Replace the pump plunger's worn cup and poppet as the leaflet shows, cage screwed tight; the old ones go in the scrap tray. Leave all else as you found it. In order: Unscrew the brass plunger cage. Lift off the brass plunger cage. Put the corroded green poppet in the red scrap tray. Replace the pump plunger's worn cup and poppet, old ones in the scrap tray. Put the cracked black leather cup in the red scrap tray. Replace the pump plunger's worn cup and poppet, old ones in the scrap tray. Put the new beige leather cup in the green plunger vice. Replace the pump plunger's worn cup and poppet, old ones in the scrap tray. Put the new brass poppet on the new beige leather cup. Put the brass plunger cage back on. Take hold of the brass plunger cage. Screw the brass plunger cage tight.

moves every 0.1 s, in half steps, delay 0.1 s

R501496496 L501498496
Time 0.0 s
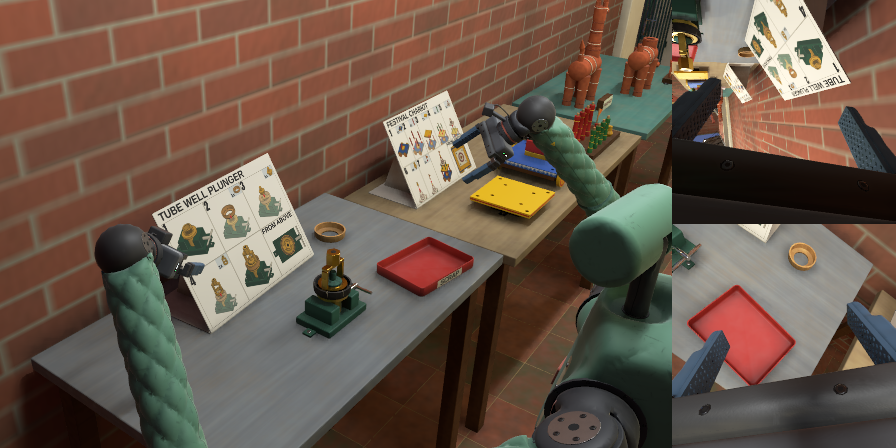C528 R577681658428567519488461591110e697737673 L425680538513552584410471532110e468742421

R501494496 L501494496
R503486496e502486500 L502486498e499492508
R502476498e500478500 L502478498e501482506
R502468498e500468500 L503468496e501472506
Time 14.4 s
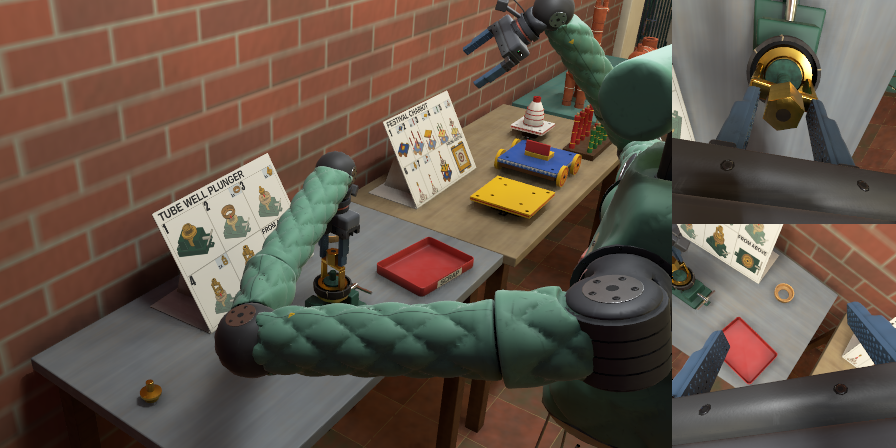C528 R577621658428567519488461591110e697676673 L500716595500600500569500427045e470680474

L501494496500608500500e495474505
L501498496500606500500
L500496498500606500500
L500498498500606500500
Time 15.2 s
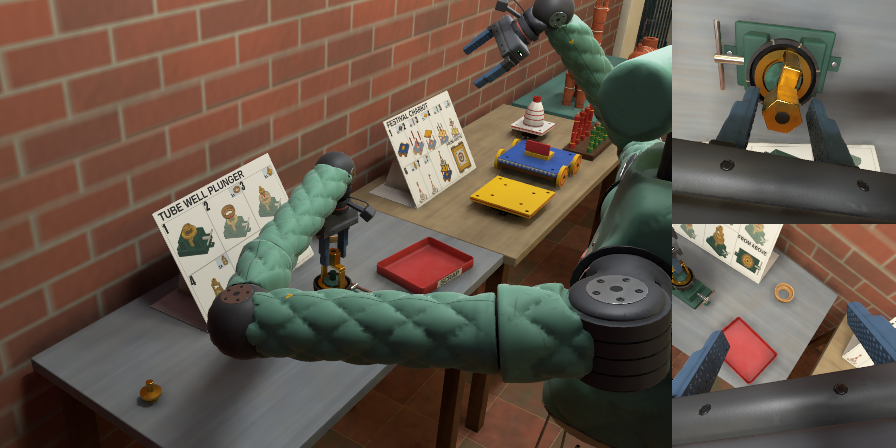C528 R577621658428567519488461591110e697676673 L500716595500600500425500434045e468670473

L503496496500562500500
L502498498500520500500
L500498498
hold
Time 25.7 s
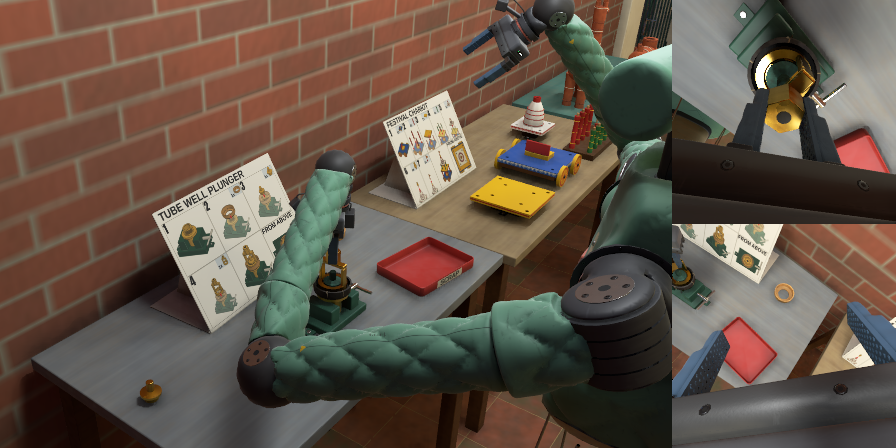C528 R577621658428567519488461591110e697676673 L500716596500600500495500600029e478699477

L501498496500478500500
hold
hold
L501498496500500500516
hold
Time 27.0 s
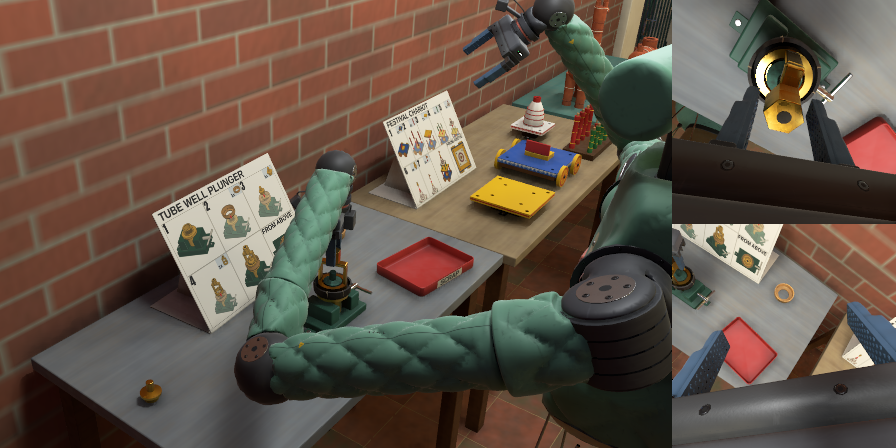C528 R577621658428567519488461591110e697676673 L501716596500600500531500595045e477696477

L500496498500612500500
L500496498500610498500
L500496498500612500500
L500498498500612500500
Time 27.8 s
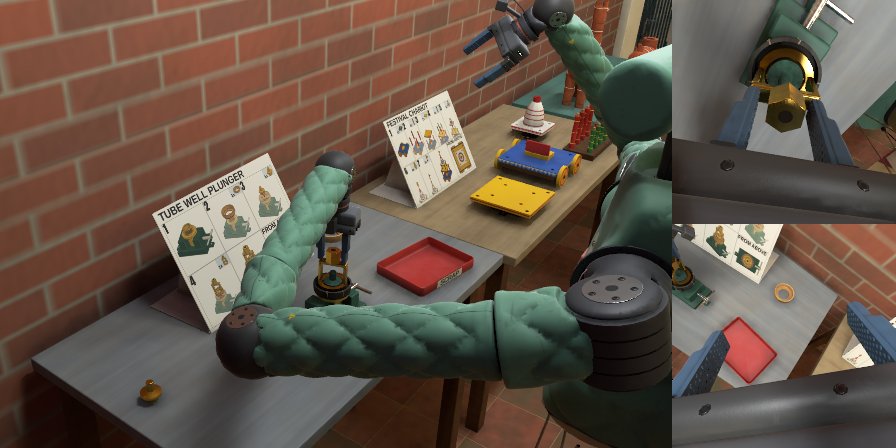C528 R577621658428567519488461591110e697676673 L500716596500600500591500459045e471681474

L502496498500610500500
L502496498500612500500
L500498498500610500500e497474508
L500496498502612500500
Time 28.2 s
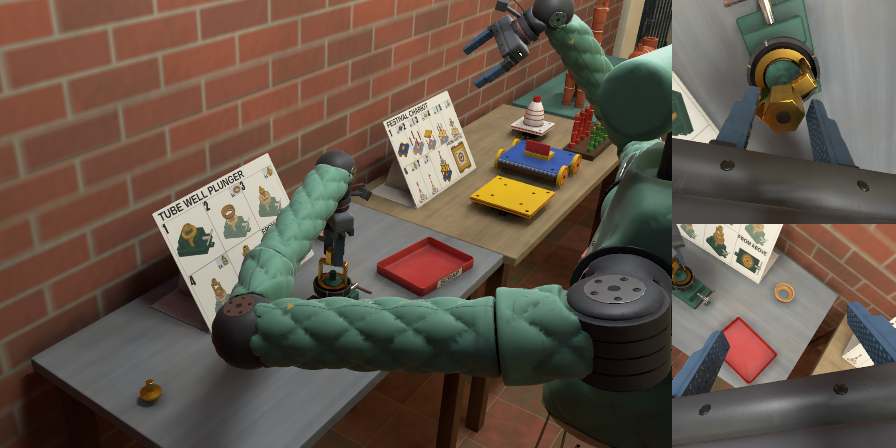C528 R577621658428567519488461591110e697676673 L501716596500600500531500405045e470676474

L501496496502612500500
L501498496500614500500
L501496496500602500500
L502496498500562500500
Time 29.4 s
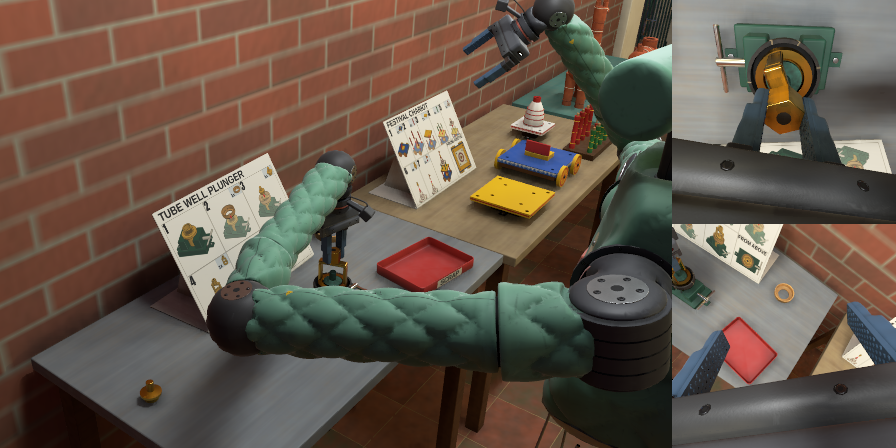C528 R577621658428567519488461591110e697676673 L501716596500600500427500432029e468669474

L500496498500456500500
L500496498500416500500e504512509
L500496498500398500500
L501496496500398500500
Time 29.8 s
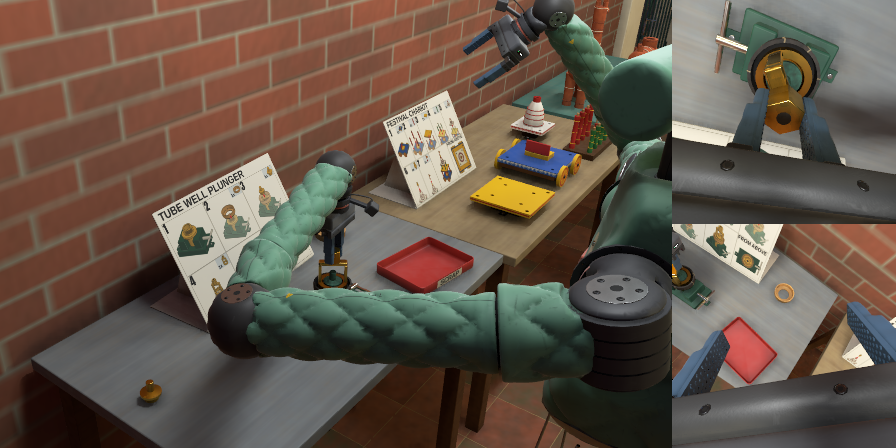C528 R577621658428567519488461591110e697676673 L501716596500600500461500408029e468671474

L499496496500394500500
L499496496500394500500
L499496496500396500500
L501496496500396500500e508520512
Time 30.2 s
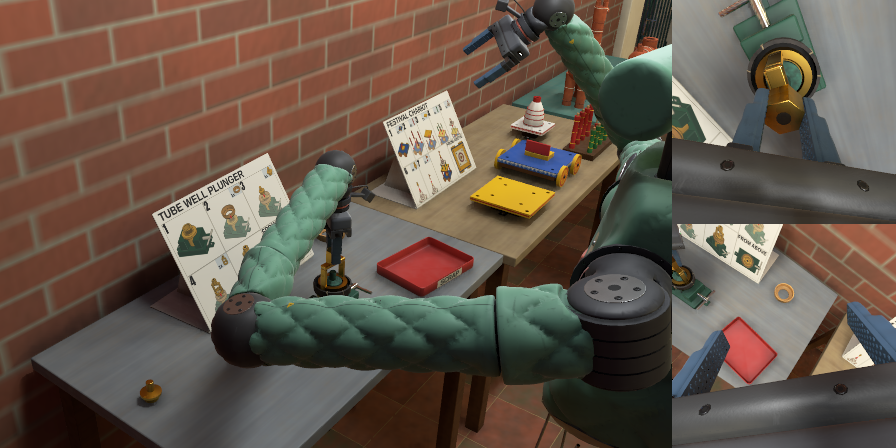C528 R577621658428567519488461591110e697676673 L501716596500600500537500407029e469676474

L501496496500394500500
L501496496500396500500
L501496496500394500500
L501496496500394500500
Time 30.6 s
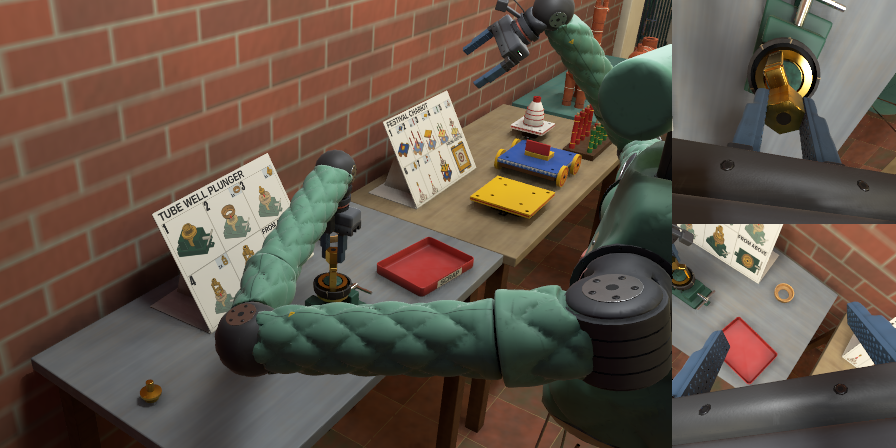C528 R577622658428567519488461591110e697676673 L501716596500600500592500461029e471680474

L501496496500396500500e510526512
L501496496500396500500
L501496496500396500500
L501496496500394500500
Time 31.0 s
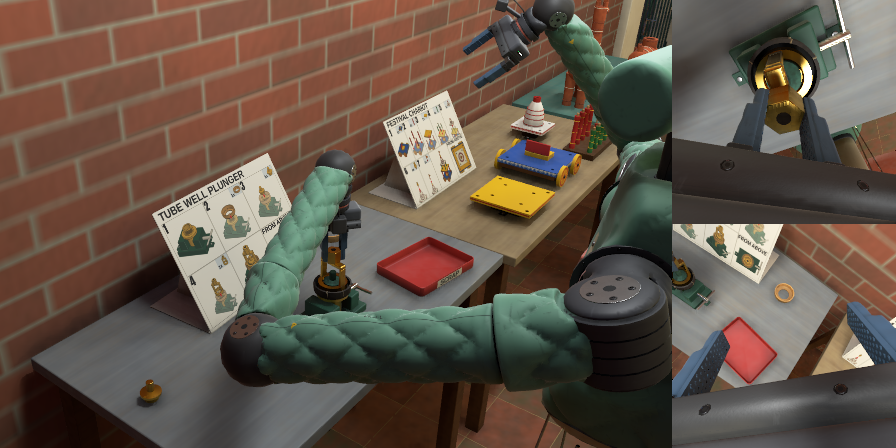C528 R577621658428567519488461591110e697676673 L500716596500600500592500538029e472686475

L501496496500396500500
L501496496500394500500e516532513
L501496496500396500500
L501496496500394500500
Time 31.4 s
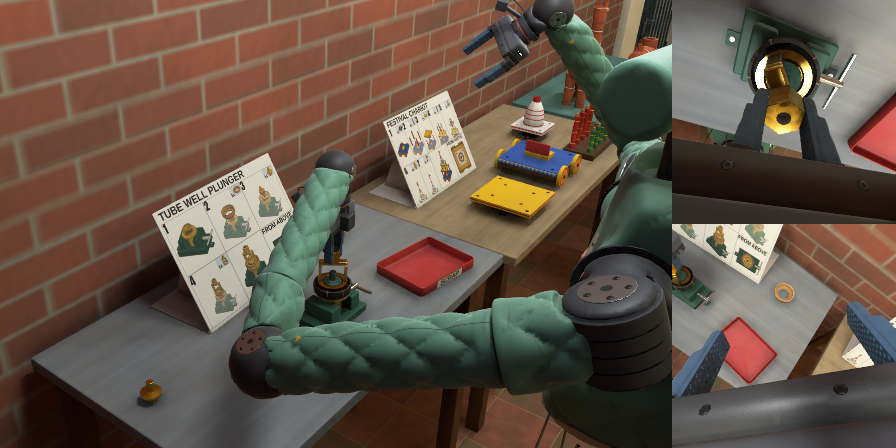C528 R577621658428567519488461591110e697676673 L500715596500600500539500592029e475693476

L501496496500394500500
L501496496500396500500e521536516
L501496496500396500500
L501496496500402500500
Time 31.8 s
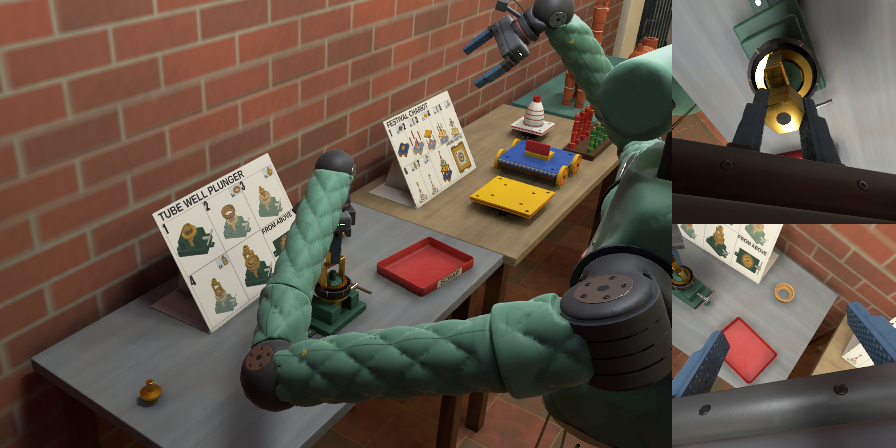C528 R577621658428567519488461591110e697676673 L500715596500600500462500592029e479701478

L503488496500442500500e510510514
L502480498500480500500e492480509
L500482498e492478509
hold
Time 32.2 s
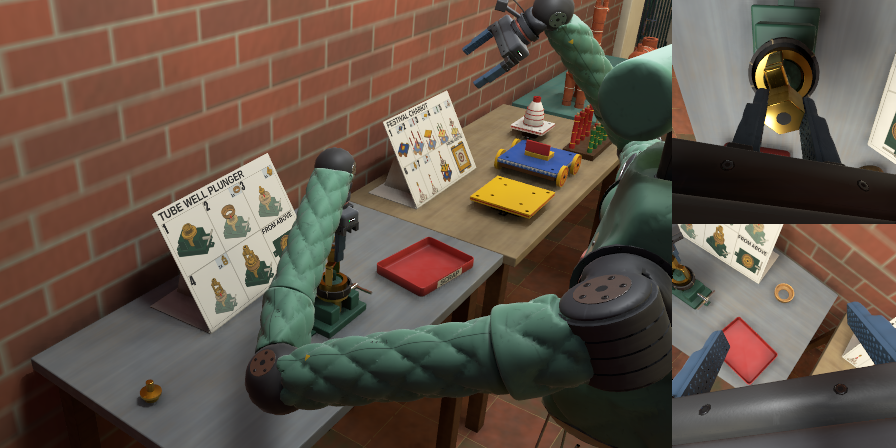C528 R577622658428567519488461591110e697676673 L500714596500600500431500573029e481704479

L503490496
hold
R501502496500500500460 L500490498
R492526499496502501460 L500482498e489474504
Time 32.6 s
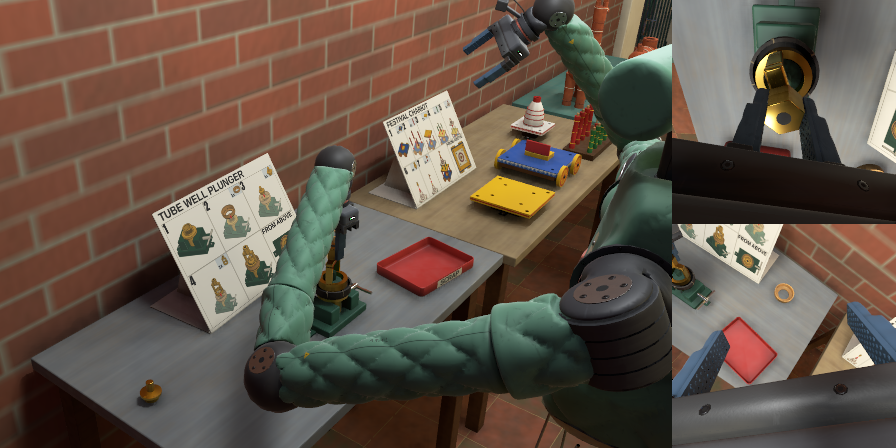C528 R577622658428567519488461591110e697676673 L500713596500600500431500573029e481703479

R484556501489502502460 L500466498e475444502
R472580499483504503500 L500442498e465414502
R461590493483504503460 L501428492e460394495
R453588481486504501475 L490434464503502505500e454386461
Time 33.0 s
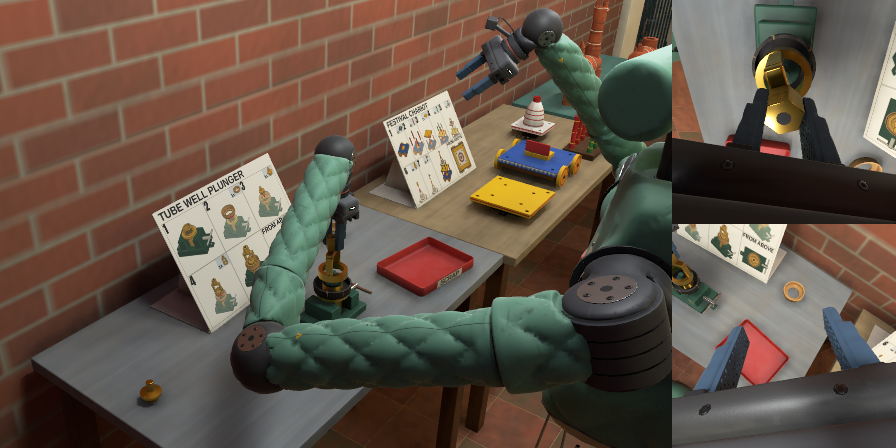C528 R572636659428567515491470595059e696687671 L500705596500600500431500573029e476693479

R447582468486504499500 L480448429505504507500e451382424
R440576459487506496500 L472466406504504509500e457402401
R437568454489506494500 L468482397504504509500e473452400
R434564451491504494500 L468492397504504509500e486490400
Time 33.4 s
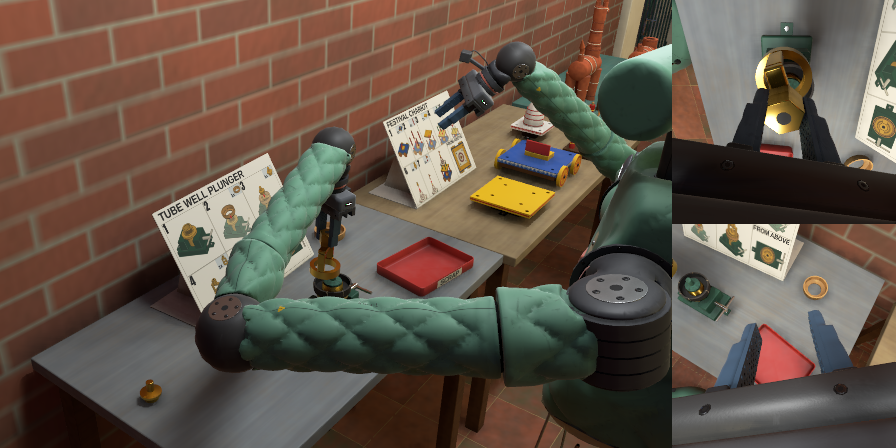C528 R560654652429570510494480598045e695693669 L496697581494600503433494574029e466669463

R434558449491504494500 L471496401503504509500e491498403
R449542458493504495500e487412528 L479496423501502506500e495498428
R465530469495504495500e474454522 L484496440501502504500e498500443
R474520475496502497500e445524510 L488494451501502504500
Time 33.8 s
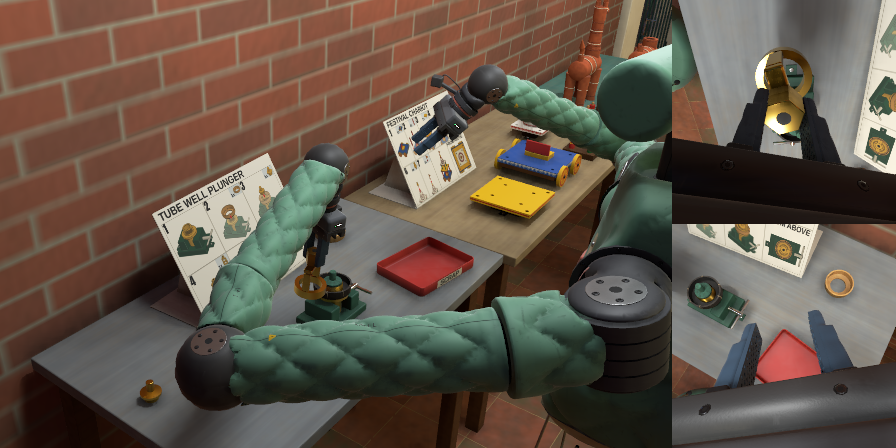C528 R547666643433574509497485599045e693677675 L490697562489599505436489576029e464667442

R472520473496502497500e428558505 L488494453501502504500
R462526465497504495500e409566506 L484494444503502505500
R451530455495504493500 L478496429503504507500
R445534445496504491500 L474498416503504507500
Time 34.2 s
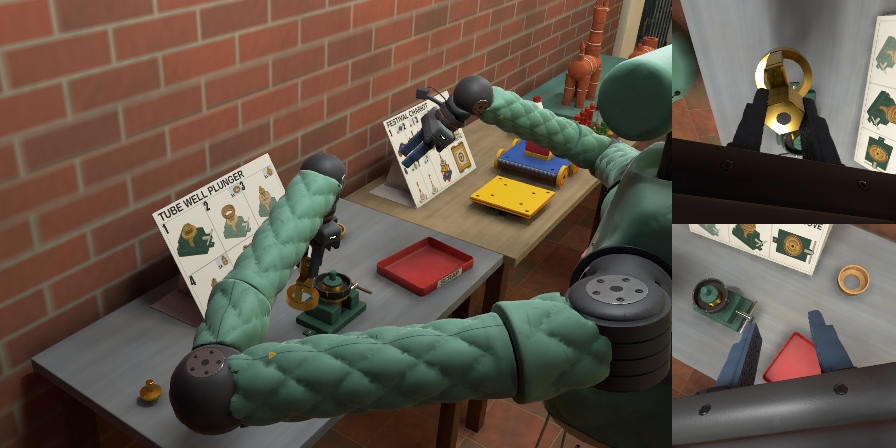C528 R539672637436576508499489599045e680684676 L487697551486599507438485577029e464666429

R438538438496506489500 L472496406504504509500
R434542435496508489500 L471494401504504509500e522494392
R435544433496508487500 L473494400503504509500e527492395
R435548431496508487500 L472494397503504509500e534492388
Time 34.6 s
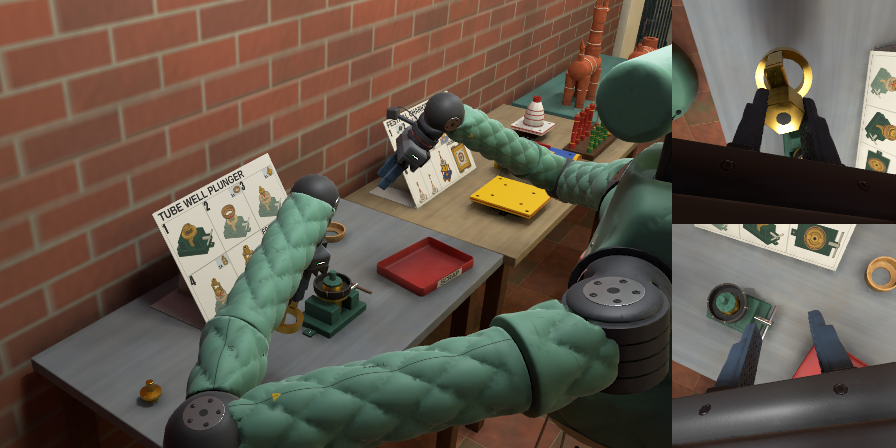C528 R525681624442581508503492600045e654698675 L480698531480597511441479578029e468666407

R437550434497510485500 L471496399503504509500e539492385
R439554434495512485500e386534467 L472496406503502509500e544492394
R443556435495512485500e406504481 L477496423503502509500e540494416
R446562439495514485500e417488485 L484494442501502506500e529494438
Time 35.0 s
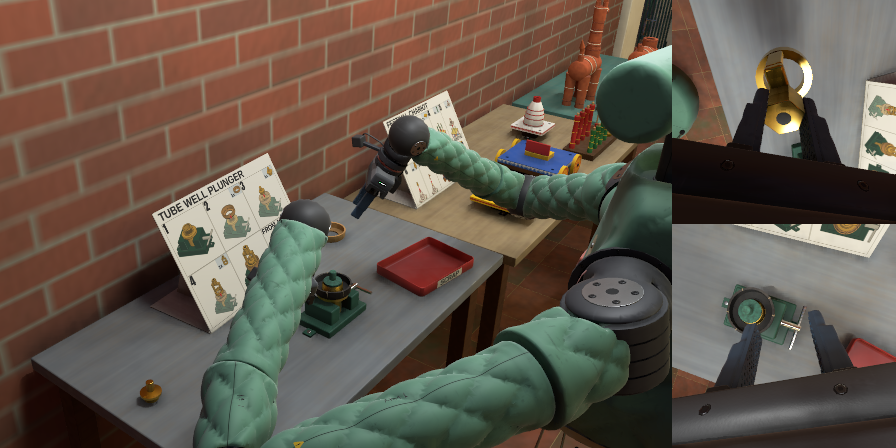C528 R511693609453588509510495599045e628708668 L474698510474596513445474579029e476664382

R455574447493516482500e429488487 L495494471e516498470
R463580455491518482500e441508479
R476586465491520484500e457510482 L504494503500500502500
R488582477492518486500e477506490
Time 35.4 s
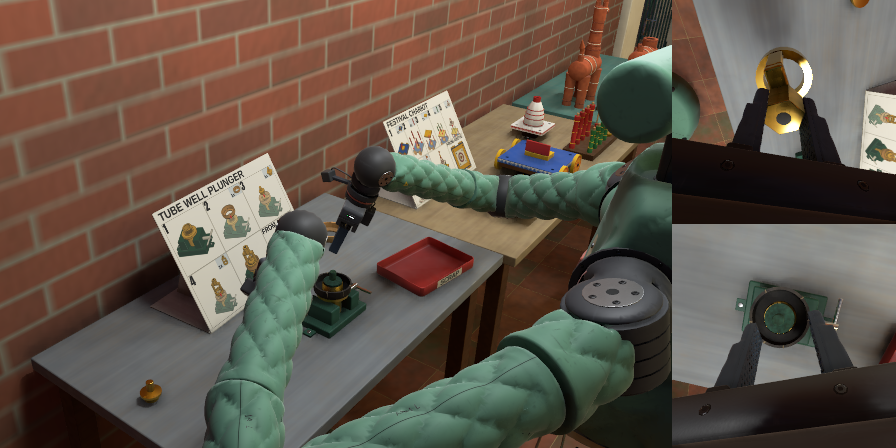C528 R501711598466594509522498598045e612707665 L472698505473595514446473580029e481662373

R497568491495512493500e497510493
R503554496
R504540501 L504494501
R502524500
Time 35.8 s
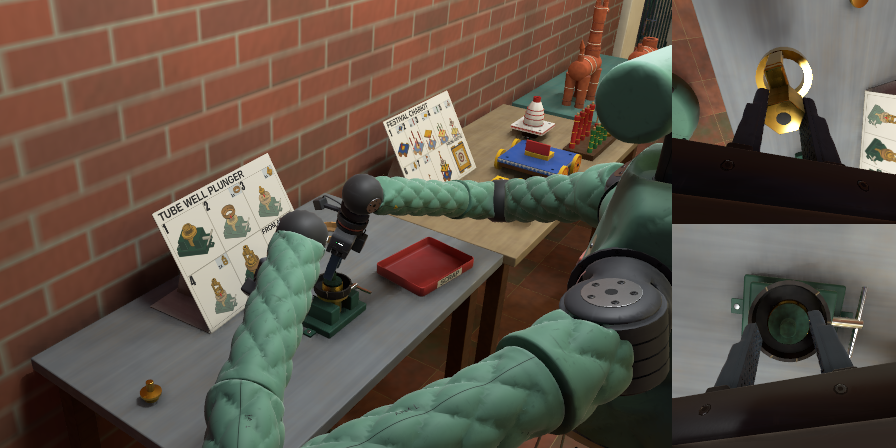C528 R500725595471595509529499596045e611709663 L472698505472595514446473580029e481663373

R502510500
hold
L502494500502500500500
hold
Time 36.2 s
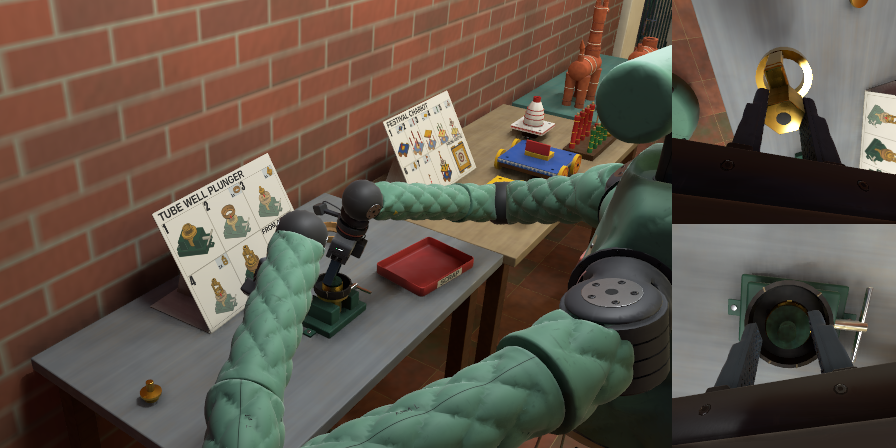C528 R499728596471595509529500596045e612710663 L472698505472595514446473580029e481663373

R504498501
hold
L504494501
R504496501 L504494503
R504494501 L505494505
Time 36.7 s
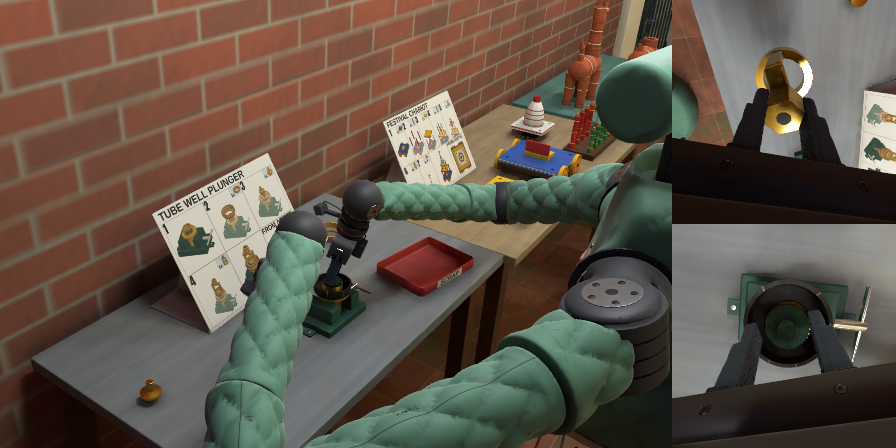C528 R500728596471595509529500596045e612710663 L472698505472595514446472579029e481663372

hold
hold
hold
R504500503500500500460
R504502503500500500460
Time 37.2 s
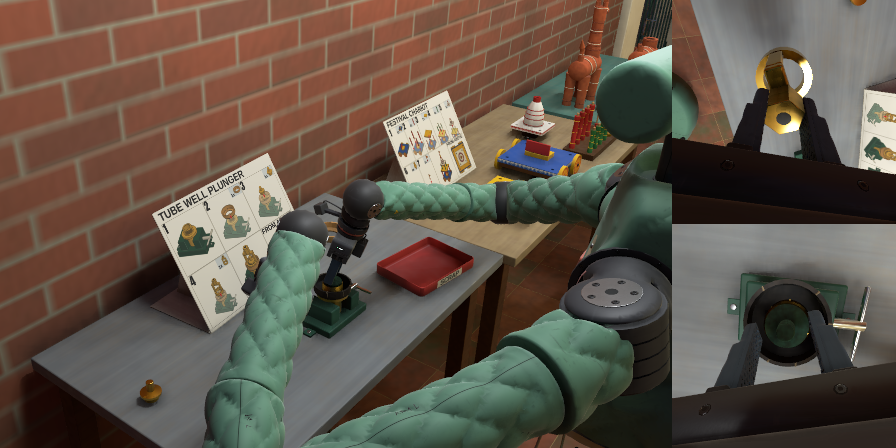C528 R500727596471595509529500596045e613710663 L473698505473595514446472579029e481663373

R504500503500500500460
R504496501500500500479
R502486500
R502472500
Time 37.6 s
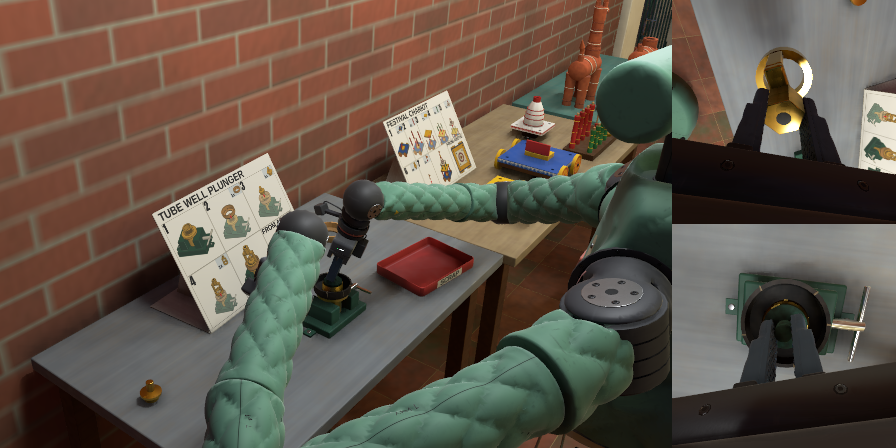C528 R500728596471595509529500596015e613710663 L473698505473595514446472579029e481663373

R502454500
R507442505
R531454532500508500500
R556476561500516500500
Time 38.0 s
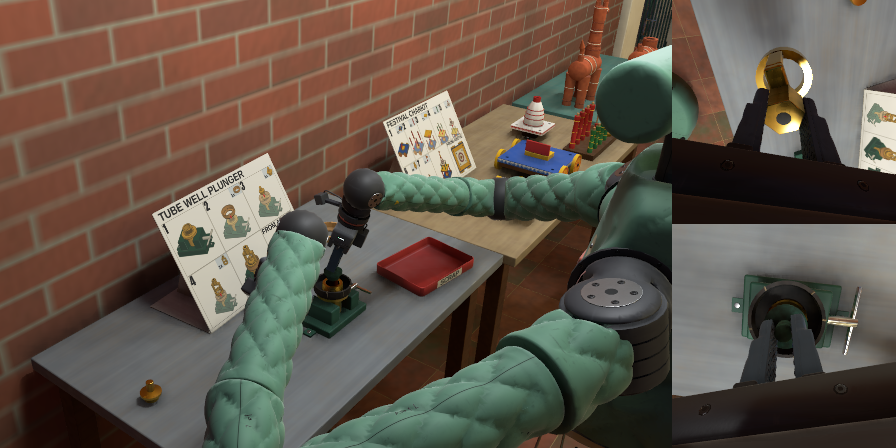C528 R500720597471595509529499596015e611707664 L472698505473595514446472579029e481663373

R571496580498520500500
R576512585498522500500
R578524587500522498500
R575526583500522498500
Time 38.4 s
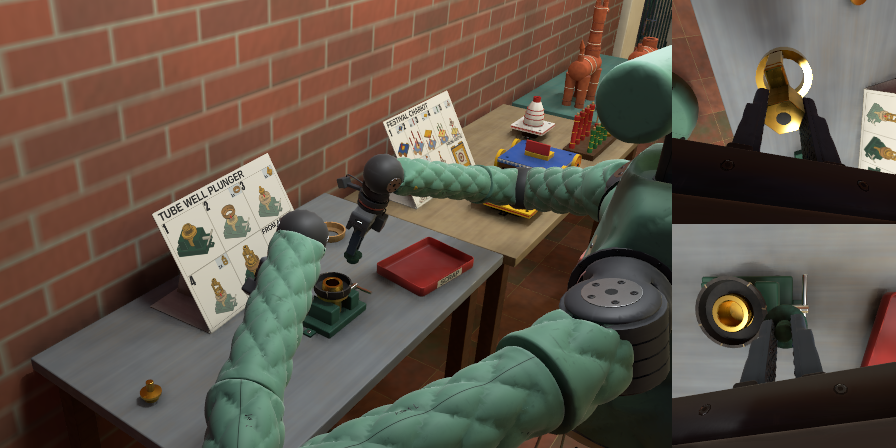C528 R514719612473595512542500591015e630702671 L473698505472595514446472579029e481663373

R573524582500520500500
R574526585502522500500
R575526583502522500500
R576526583502522500500
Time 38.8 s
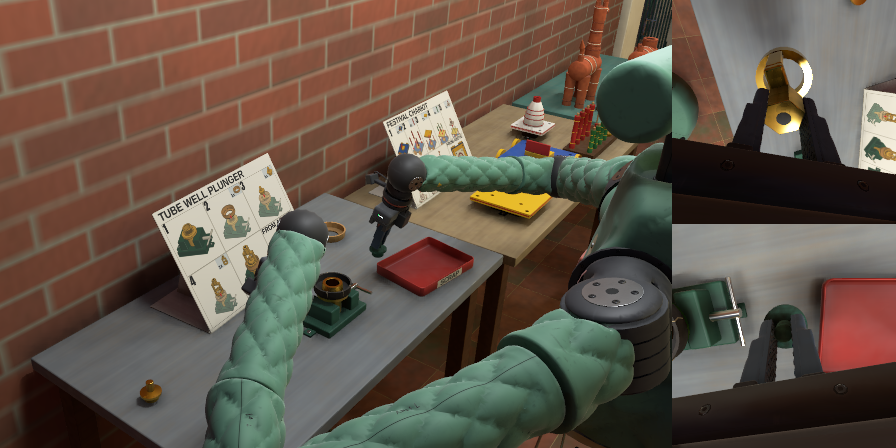C528 R529725630476596517556500583015e654695676 L473698505472595514446472579029e481663373

R573526580502520500500
R568530575502520500500
R556534563500516500500
R539530542500512500500
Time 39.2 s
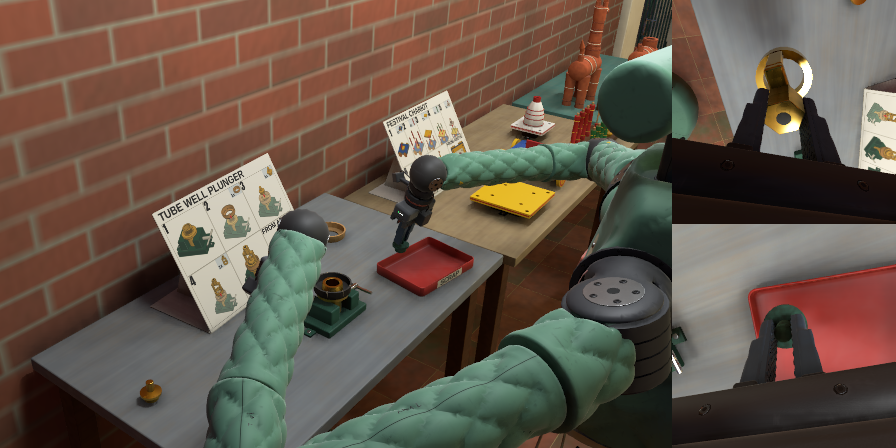C528 R545732648478595521568499573015e676683678 L473698506472595514446472579029e481663373

R521518520502508500500
hold
hold
hold
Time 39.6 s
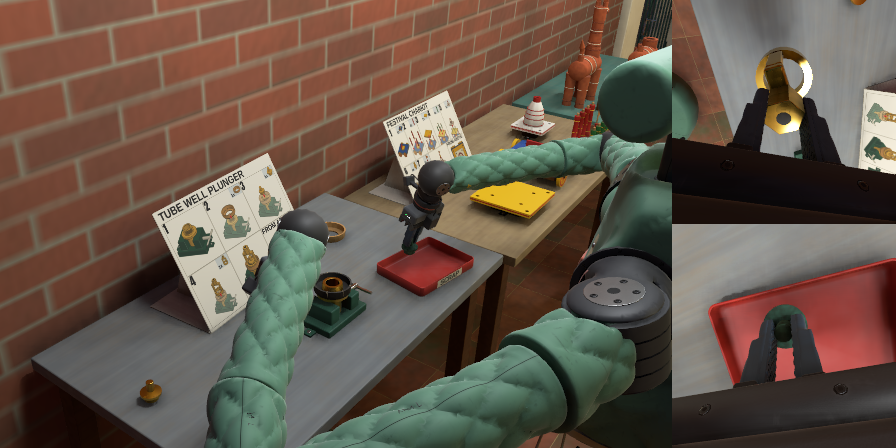C528 R550737654479595523572499569015e682679677 L473698506472595514446472579029e481663373

hold
hold
R501494496
R501494494
hold
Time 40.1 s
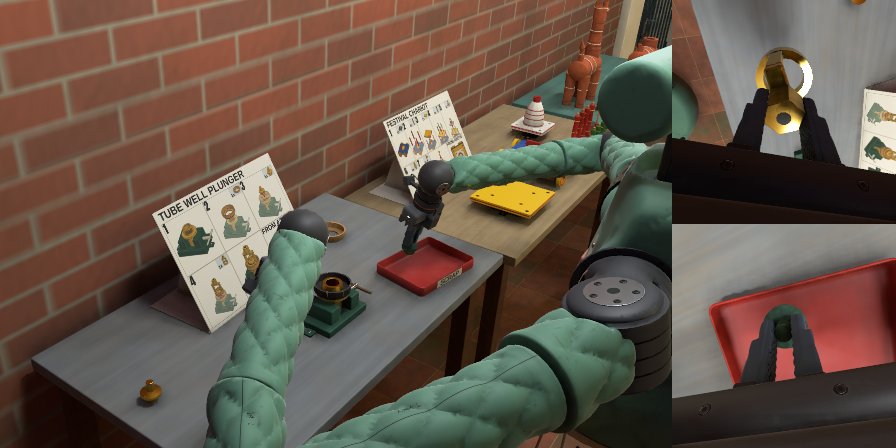C528 R550737654479595523572499569015e682679677 L473698506472595514446472579029e481663373

R501494496
hold
hold
R502508498
R502522500
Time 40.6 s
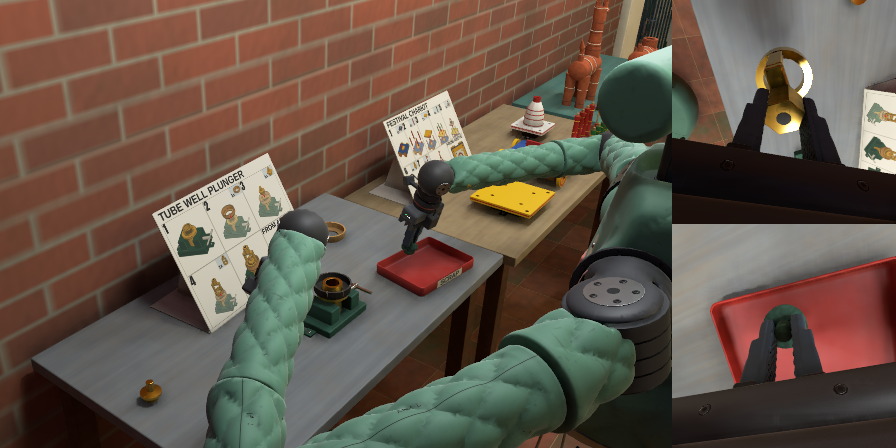C528 R550737654479595523572499569015e682679677 L473698506472595514446472579029e481663373

R502530500
R502530500
R502528498
R502522498
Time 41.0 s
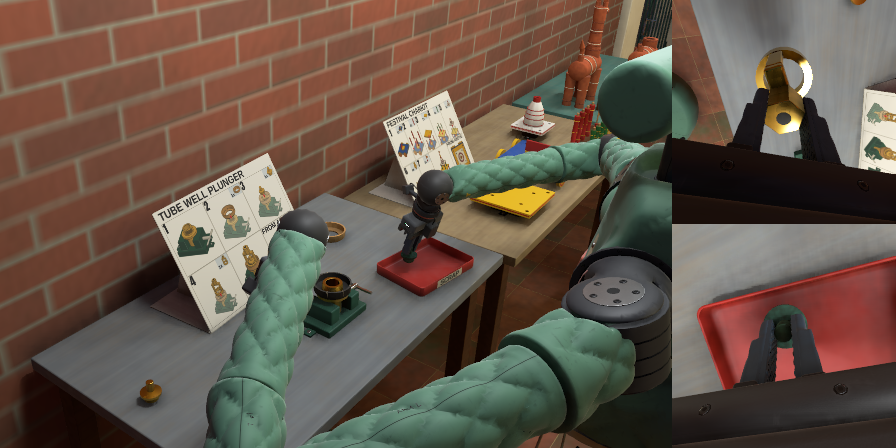C528 R550744654479595523572499569015e682681677 L473698506472595514446472579029e481663373

R502510498
hold
R501496496
hold
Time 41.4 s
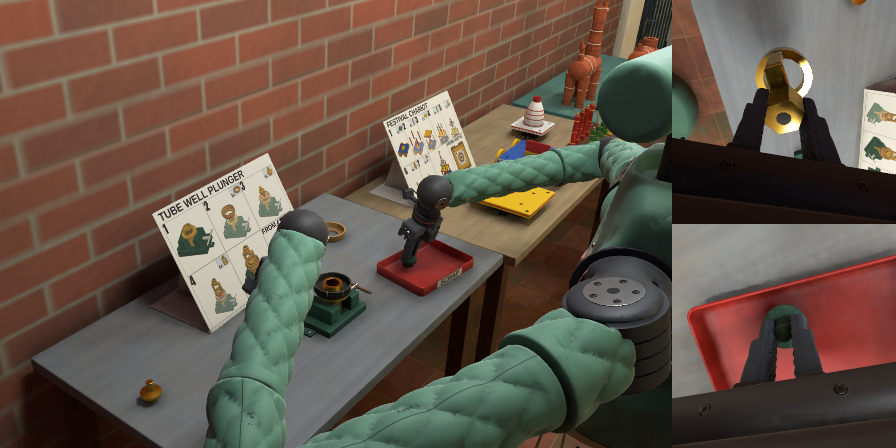C528 R550747654479595523572499569015e682682676 L473698506472595514446472579029e481663373

R501496496500500500540
R502496498500500500540
R502494498500500500540e491500503
R500494498500500500540
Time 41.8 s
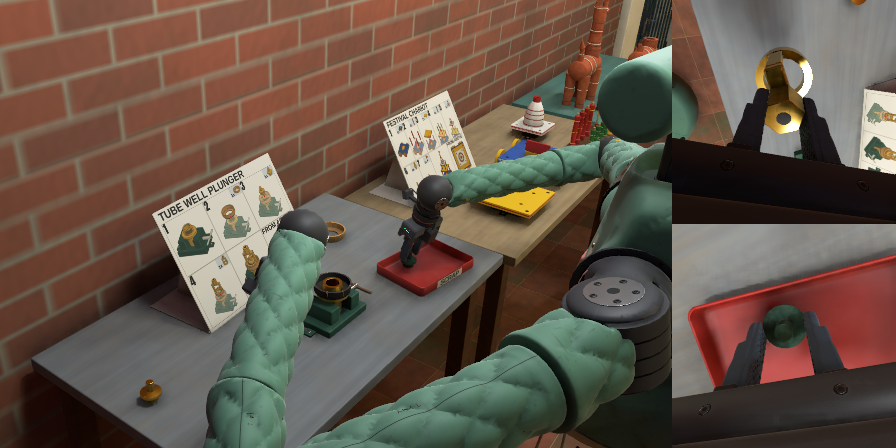C528 R550747654480595523572499569047e682682676 L473698506472595514446472579029e481663373

R500488498500500502540
R502468498500500500540
R499446494500498500538
R477436471500492500500
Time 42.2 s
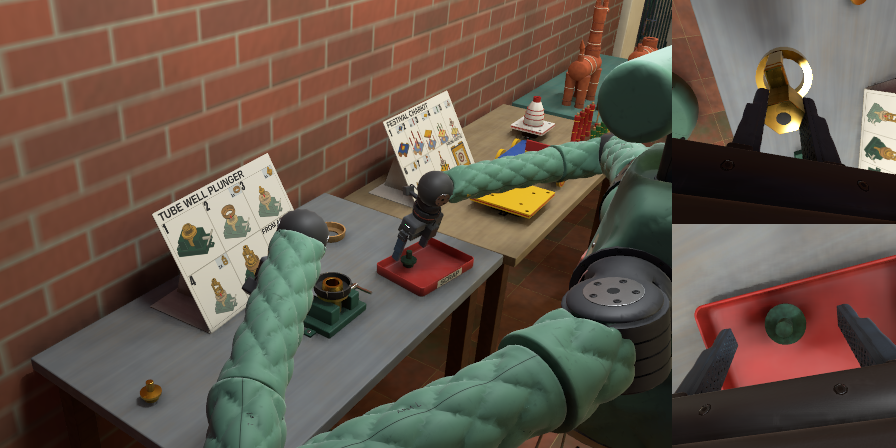C528 R550742654479595522572499569095e682680677 L473698506472595514446472579029e481663373

R455440447500486500500
R440452428500482500500
R433464419500480500500
R428470414500480500500
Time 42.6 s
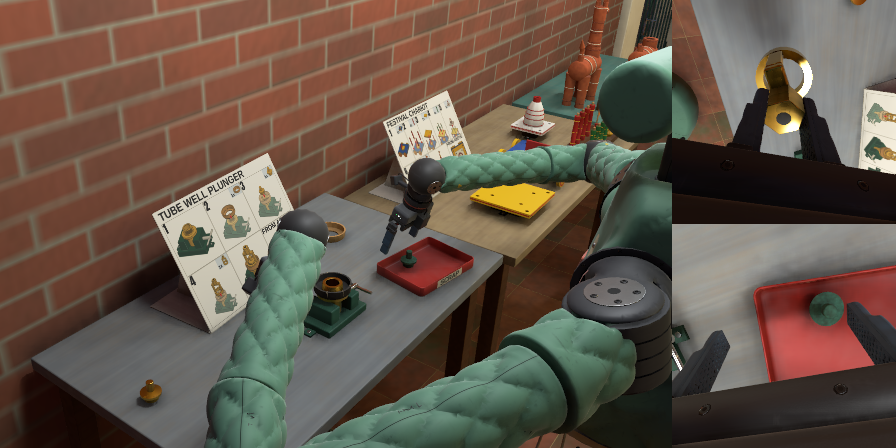C528 R540731642477595520564500577110e672686677 L473698506472595514446472579029e481663373

R430474416500480500500
R432474417500480500500
R430474414500480500500
R430474414500480502500e382536477
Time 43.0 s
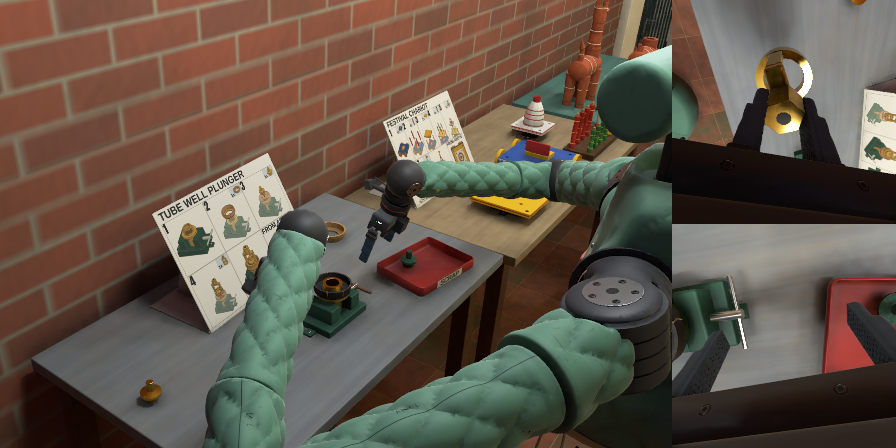C528 R524726624474595516552500586110e650699675 L473698506472595514446472579029e481663373

R430474416500480502500
R432478417500480502500
R433488419502482502500
R440508426502482502500
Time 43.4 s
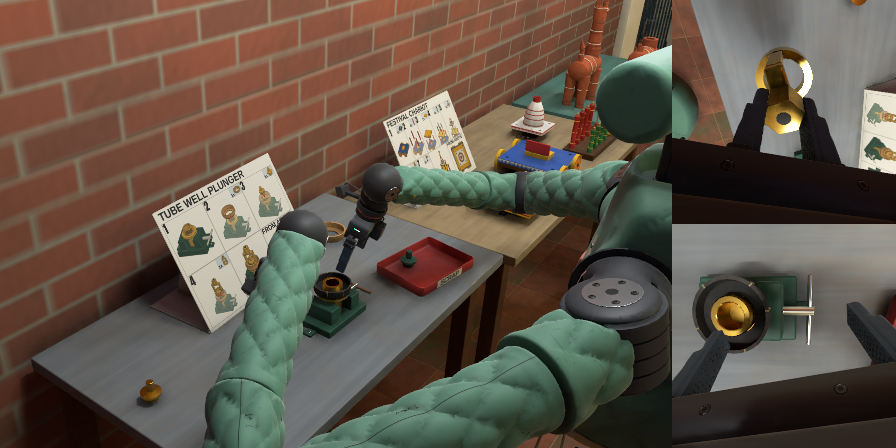C528 R509722606472595512538500592110e626706669 L473698505473595514446472579029e481663373

R452528440500484502500
R473544467500490502500
R494550489
R504540503
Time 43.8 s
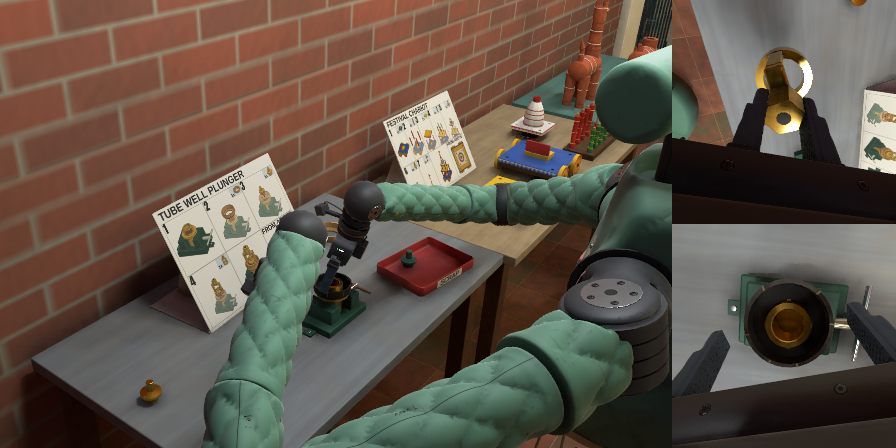C528 R500729595470595510530499596110e613711663 L472698505473595514446472579029e481663373

R504526503
R504512501
hold
R502498500
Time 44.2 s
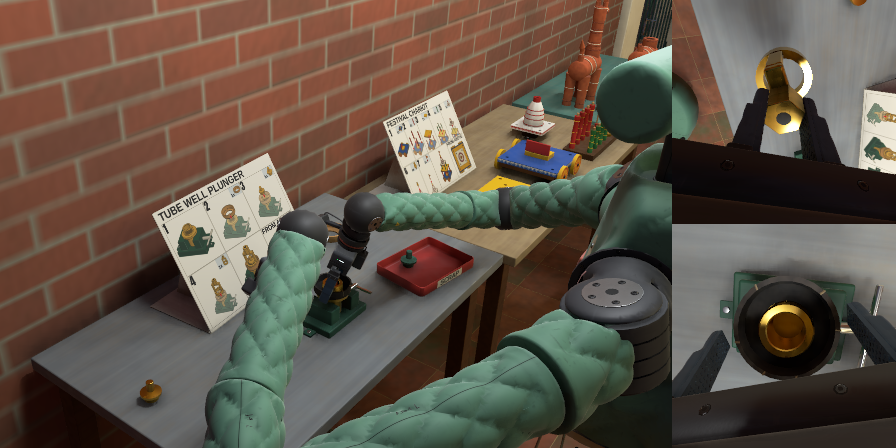C528 R500735596470595510530500596110e615714662 L473698505472595514446472579029e481663373

hold
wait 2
R504498503
hold
hold
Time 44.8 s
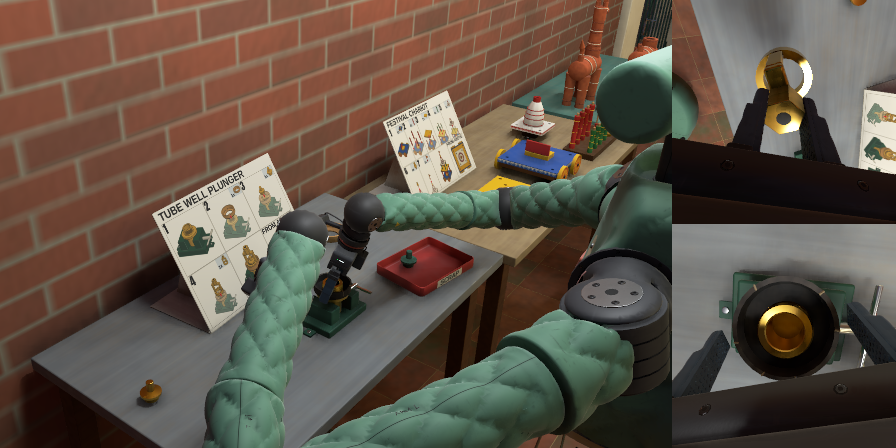C528 R500735596470595510530500595110e615714662 L473698505473595514446472579029e481663373

hold
R502496500500500500460
R502496500500500500460
R504498501500500500460
R504498501500500500460
R502498500500500500490
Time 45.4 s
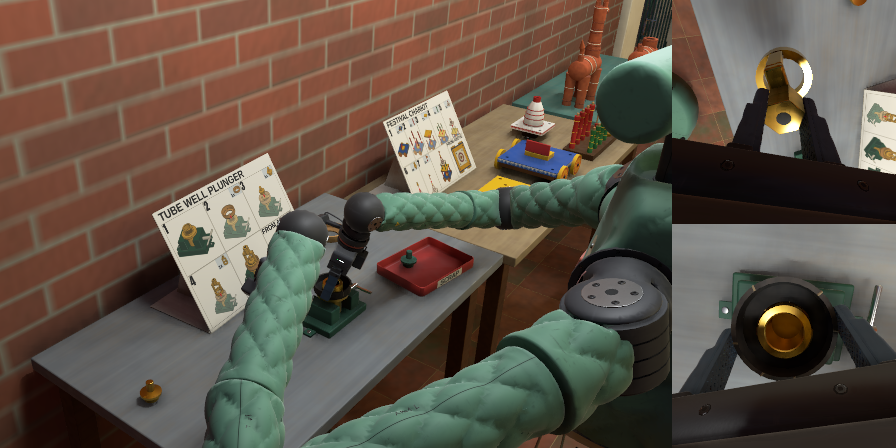C528 R500735596470595510530500596088e615714662 L473698505473595514446472579029e481663373

R502498500500500500490
R502492500500500500490
R504480501
R502464500
R502448500
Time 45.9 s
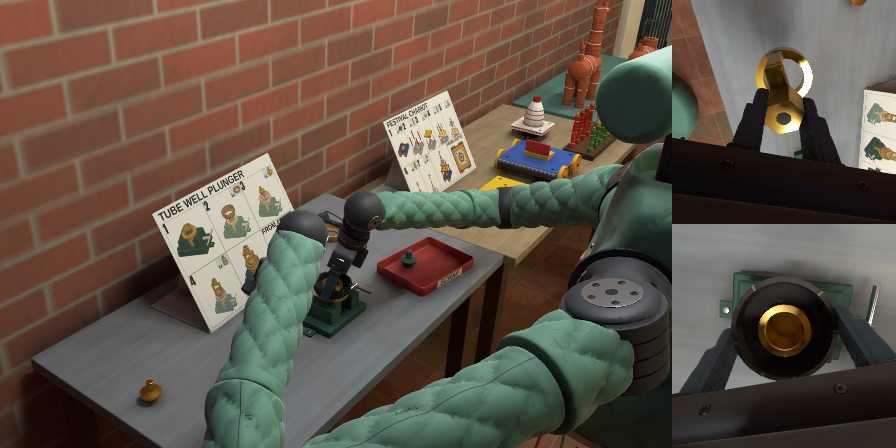C528 R500733596470595510530499596088e615713663 L473698505473595514446472579029e481663373

R518448511500504500500
R547460535500512500500
R569476555498516500500
R578496563498518498500
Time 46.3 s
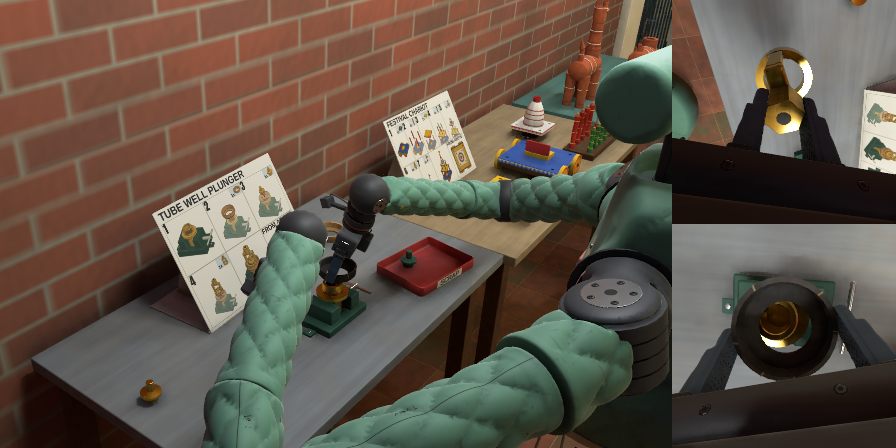C528 R504724599470595511534499594088e617709665 L472698505473595514446472579029e481663373

R582508566500518498500
R582512566500520500500
R582514564500520500500
R582516564500520498500
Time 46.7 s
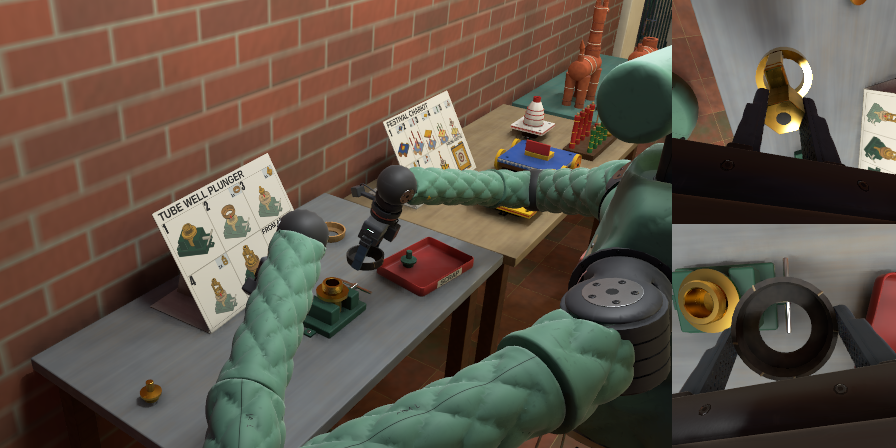C528 R521725613472595515546500589088e638704672 L473698505472595514446472579029e481663373

R582516564500518498500
R582514564500518500500
R582514566500520500500
R582512564500520500500
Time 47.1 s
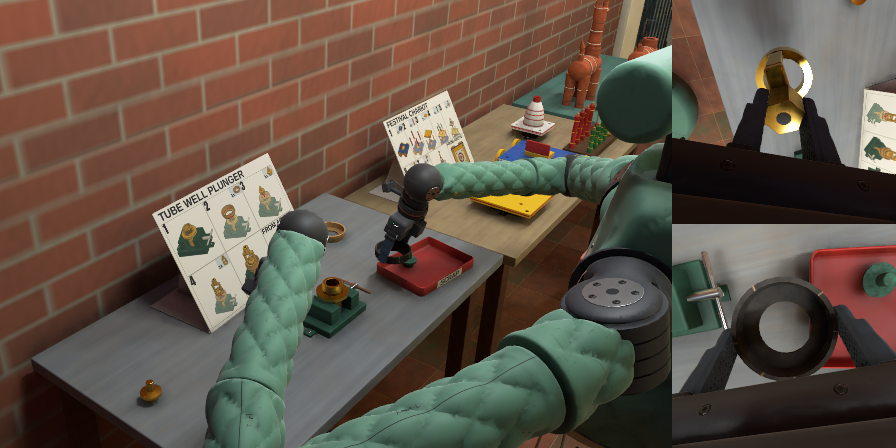C528 R539728627475595518558500581088e662694676 L473698506472595514446472579029e481663373

R582514562500520500500
R582516564502520500500
R576522561502518500500
R575528558502518500500
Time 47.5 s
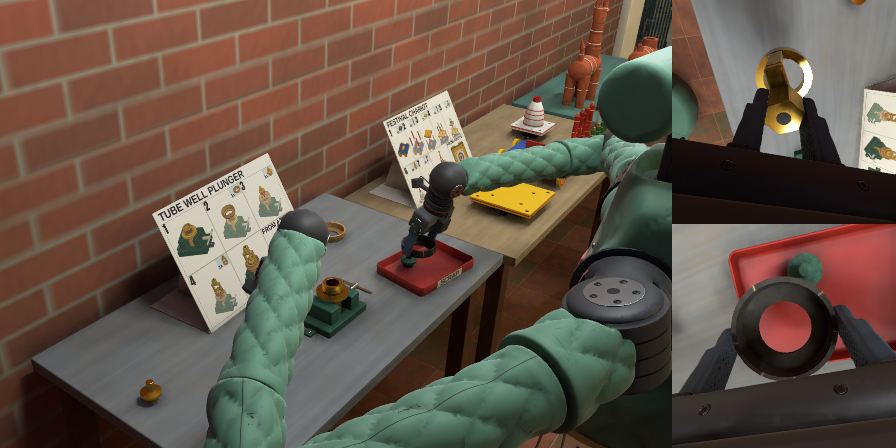C528 R556732641478595522570500571088e685676677 L473698506472595514446472579029e481663373

R562534548500516500500
R543540530500514500500
R522532514502508500500
R509514506502504500500
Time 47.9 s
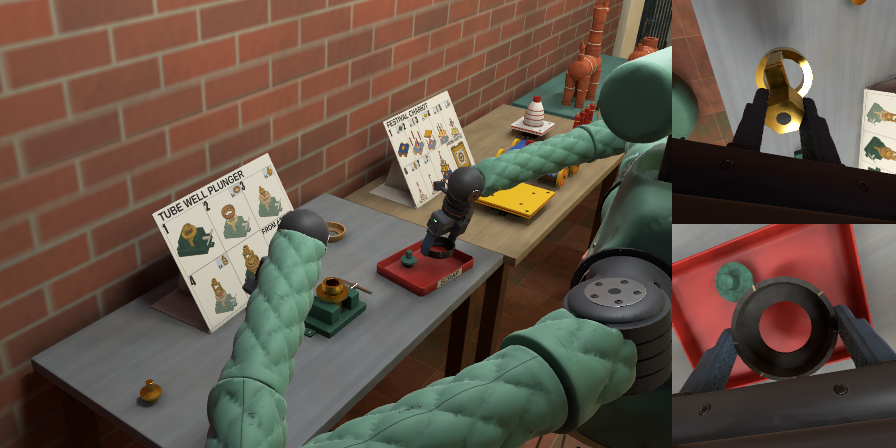C528 R569740652480595525578500563088e697661676 L473698506472595514446472579029e481663373

hold
hold
R501496496
R501504496
